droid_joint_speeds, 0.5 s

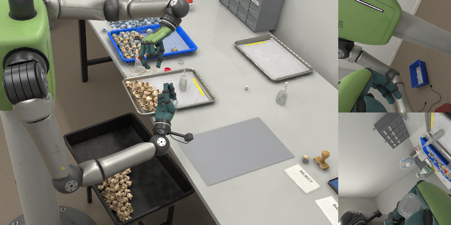R joints 11 12 -18 89 132 -54 63, 517 -31 294, 1 50 86, 49 75 -45, 18, tips 10 5 124, 21 38 121, 5 40 120, -10 41 59, -22 41 54. L joints 71 24 -56 85 121 -104 -110, 461 23 350, 0 -50 -87, 98 16 -9, 26, tips 15 -27 125, 24 -67 125, 6 -68 126, -10 -40 66, -21 -40 60. Camera 161 -1213 1233, 22 72 -65, 97 -22 8

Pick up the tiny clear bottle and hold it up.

[0.44, -0.02, 0.10, -0.71, 0.09, -0.35, -0.08, 0.81, 0.000, 0.000, 0.000, 0.000, 0.000, 0.000, 0.000, 0.000, 0.000, 0.000, 0.000, 0.000, 0.000, 0.000, 0.000, 0.00, 0.00, 0.00, 0.00, 0.00, 0.00, 0.00, 0.73, 0.000, 0.000, 0.000, 0.000, 0.000, 0.000, 0.000, 0.000, 0.000, 0.000, 0.000, 0.000, 0.000, 0.000, 0.000]
